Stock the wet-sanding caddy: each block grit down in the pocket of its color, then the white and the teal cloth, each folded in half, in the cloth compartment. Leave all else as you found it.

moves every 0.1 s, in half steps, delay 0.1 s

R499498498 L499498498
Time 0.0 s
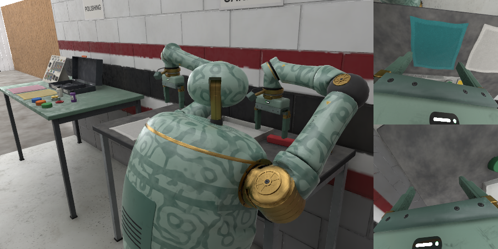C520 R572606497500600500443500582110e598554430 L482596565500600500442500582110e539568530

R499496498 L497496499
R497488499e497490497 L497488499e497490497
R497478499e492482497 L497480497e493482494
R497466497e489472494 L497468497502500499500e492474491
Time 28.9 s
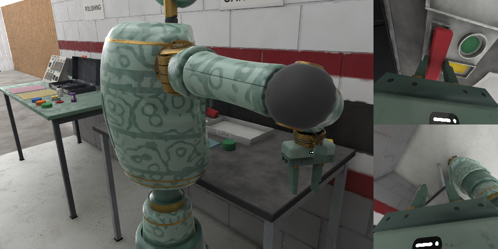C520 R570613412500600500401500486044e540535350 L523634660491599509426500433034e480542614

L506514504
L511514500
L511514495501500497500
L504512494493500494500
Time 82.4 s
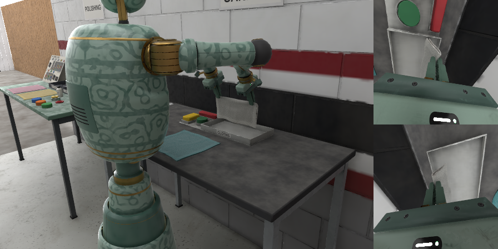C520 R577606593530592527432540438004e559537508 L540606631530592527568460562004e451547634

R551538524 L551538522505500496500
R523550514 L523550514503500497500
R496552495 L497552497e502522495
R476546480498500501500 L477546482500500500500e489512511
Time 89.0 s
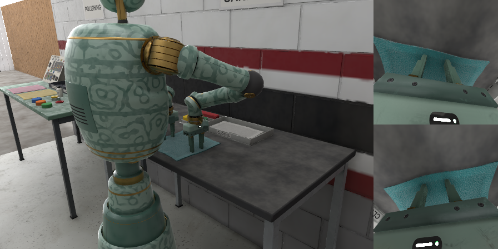C520 R505646552500600500424500435044e554563508 L469646591500600500576500565044e422568641

R500506500500500500490 L500506500500500500490
R500504500500500500490 L501504502500500500490
R500504500500500500490 L501504502499498498490
R500504500500502500490 L500504500499498498490
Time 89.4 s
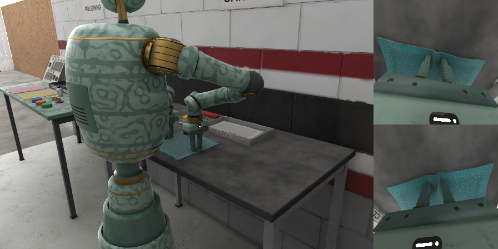C520 R505646552500600499424500435026e554563508 L470645591500600500576500565026e422568641

R500504500500502500490 L500504500500500500490
R500504500500500500491 L500504500500500500491
R500504500500500500491 L500504500500500500491
hold
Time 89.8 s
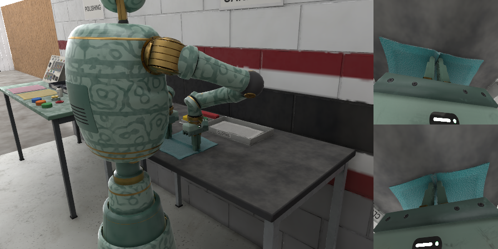C520 R505646552500600499424500436008e554563508 L470645591500600500575500566007e422568641

hold
R503488501502500499500 L500488500502500499500
R503468501504500498500e510476502 L501468502
R504444500505500496495 L501444502503500497495
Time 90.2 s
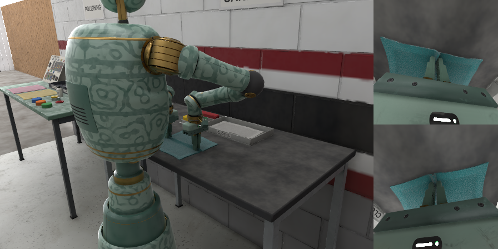C520 R505644552501600500423501436007e554563508 L470644591501600501576499566007e422568642

R504428500504498494500 L501428502505500496500
R506422504504498494500 L504420505504500494500
R512422508504498494500 L511422511506502493500
R523422518507500491500 L523422518509502492500
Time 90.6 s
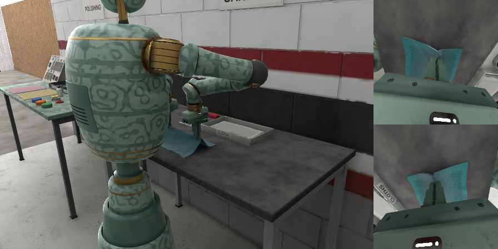C520 R506629553504600504424505435004e557554508 L470629592504600503576495565004e422561645

R534420529510500487500e510436504 L534420529512500488500e514440512
R541420535513500484500 L541418535513500486500
R543424536513500484500 L542424537513500484500
R537436530510500487500 L537436530510500487500
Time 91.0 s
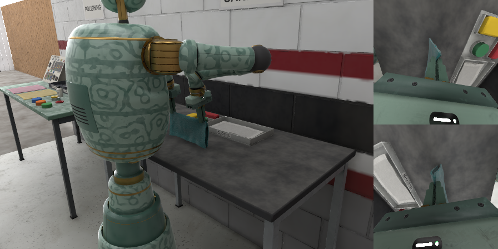C520 R513613559513598511425517436004e559542508 L478613598513598511575483564004e424550647

R527452523509500490500 L527452523509500490500
R516474513 L514474513
hold
L500500500
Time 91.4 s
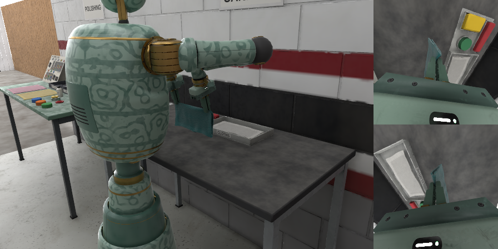C520 R518604563518597516426524437004e560535508 L483604602519597516574475563004e425543648

L500500500
hold
hold
R522500510501500497500 L522500510503498497500
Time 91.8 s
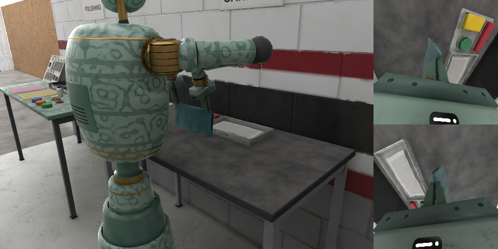C520 R518605564518597516426524437004e560535507 L483604602519597516574476563004e425543648

R549500523503498497500 L547500523
R578500536506498493500 L574500536505500496500
R595502544508498492500e504496479 L592500543506500493500
R604500549508500492500e504494483 L600500546507498491500
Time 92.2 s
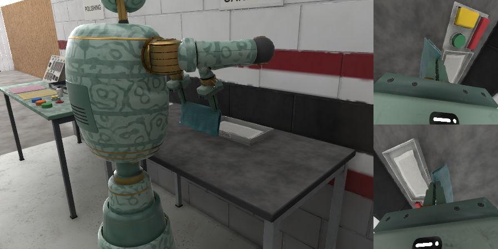C520 R530605569521596518428528437004e561535504 L494605608520596518573473563004e428543647

R606500550508498492500 L602500550507498491500
R604500549507498491500 L601500548509498490500
R604500549507498491500 L602498550509498490500e550498474
R604500551508498492500 L604498549509498490500
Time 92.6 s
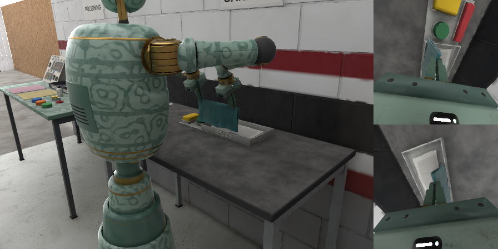C520 R551605580525594522430534437004e561535502 L515606617525594522570466563004e437544643

R604500551508498492500 L602496550507500491500
R604500549507500491500 L601498548508500492500
R602500550507500491500e491510530 L599500549508498492500
R589512545506498493500e489514535 L589510545508498492500
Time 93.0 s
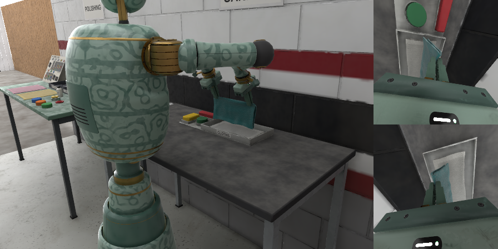C520 R573606590529592526432540438004e560537505 L536606628529592526568461562004e449545635

R572524537506498493500 L570522537506500493500
R542538523 L541538524504500494500
R515548509501500497500 L515546509
R490548491500500500500 L490548491500500500500
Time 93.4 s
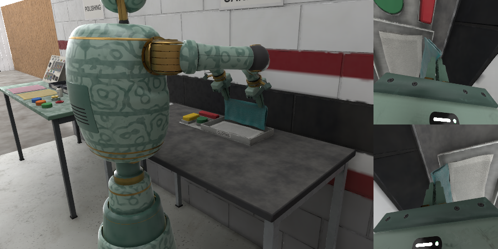C520 R586612597532590529434543439004e558542512 L549612634532590529567457561004e459549625

R475542476499500503500 L473542477499500503500
R466540467497500503500 L465540469497500503500
R462540466495500504500 L463540468495500504500
R461542464493500505500 L462542466494500507500
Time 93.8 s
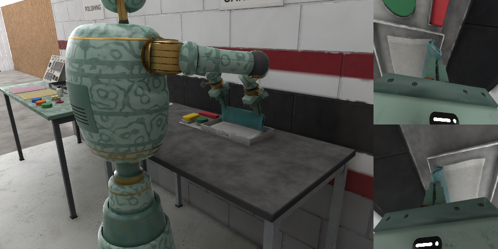C520 R581621592530591528433541438004e558546510 L543621629530591527567459562004e457554626

R461542464492500508500 L462542466494500507500
R463542464492500508500 L461544464494500507500
R464542466492500508500 L462542466494500507500
R465540469492500508500 L465540469493498509500
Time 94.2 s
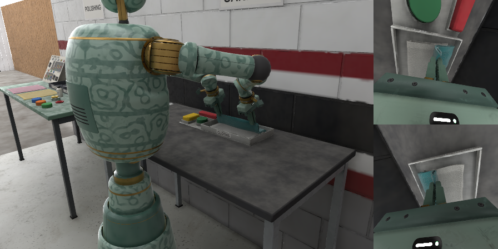C520 R573630585525594523431534436004e559550506 L536630622526594523569465563004e454558627

R468538470491500510500 L469538472491500510500
R471538473489500511500 L471538473489500511500
R472536475489500511500 L472538475489500511500
R478530479491500508500e497506503 L476530480491500510500
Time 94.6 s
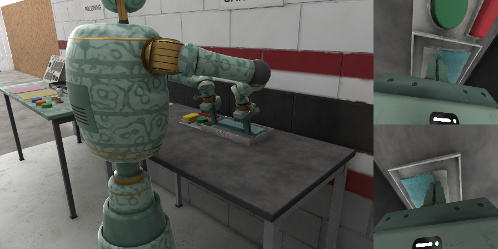C520 R566638579519597517429525434004e558554505 L529638616520597517571474565004e452563627

R482522484494500507500 L482522484494500507500
R489512489 L490512491
L494506496497500503500
L497502499499500503500
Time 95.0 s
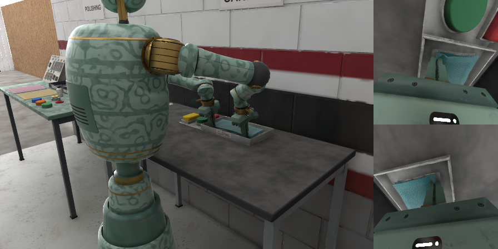C520 R564642576515598515428521434004e558555505 L527642614516598514572479566004e451565626

L497500499
hold
R499502498498500501518 L497500499498500501518
hold
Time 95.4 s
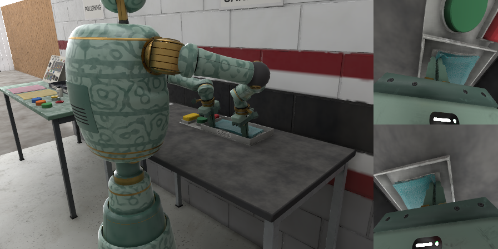C520 R564642576515598515428521434004e558555505 L527642614516598514572479566004e452565626

R499500498498500501500
hold
hold
R499490498 L499490498
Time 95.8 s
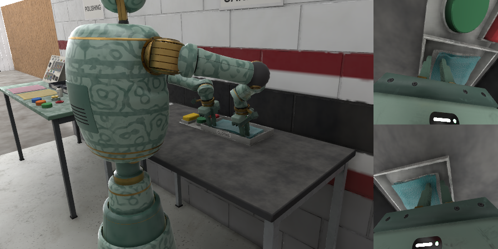C520 R563642576515598514428520434022e558555505 L526642614515598513572480566022e451565626

R497476499 L497476499
R497460497 L495458498
R493446494500500500540 L493444494500500500540
R488436481498500501540 L484436487499500503540
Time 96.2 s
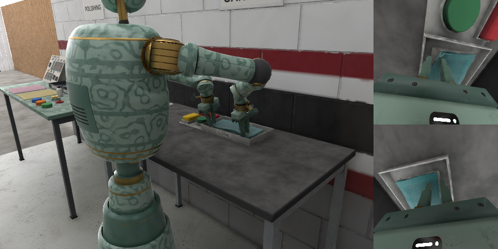C520 R563636576515598514428520434022e559553504 L526636613515598513572480566023e451563628

R478432468497500503540 L469434478497500503534
R466436451495500504500 L451436471495500504500
R456442438493500505500 L438442466496500506500
R453444431494500507500e509458449 L432444462494500507500
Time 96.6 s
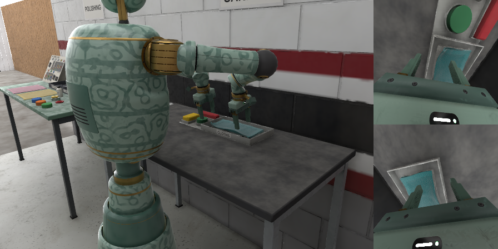C520 R558623568513598512428517433070e561545497 L518623609513598511572482567070e448556634

R452444427494500507500 L431444460492500508500
R457450436494500507500 L437450464494500507500
R465460448493500505500 L449462472496500506500
R478476468495500504500 L466476482
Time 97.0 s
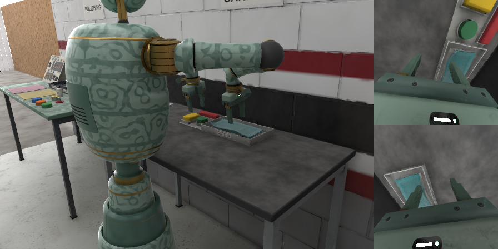C520 R549612555509599508427512433070e563537485 L505612602509599508573488567070e442549639

R489490485 L485490491497500503500
L497498497
hold
hold
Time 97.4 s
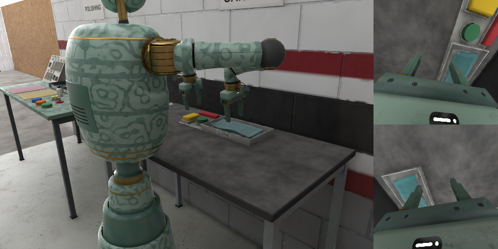C520 R547610552507599507427510433070e563535482 L502610600508599507573490567070e440548641

hold
hold
hold
hold
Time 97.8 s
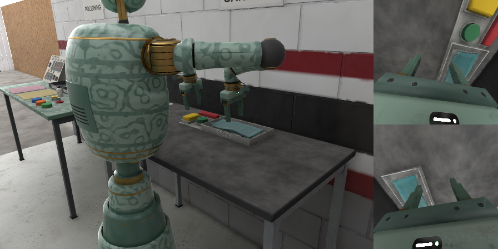C520 R547610552507600507427510433070e563535482 L502610600507599507573490567070e440548641

hold
hold
hold
hold
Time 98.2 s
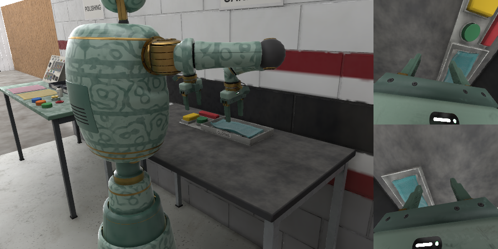C520 R547610552507600507427510433070e563535482 L502610600507599507573490567070e440548640

done
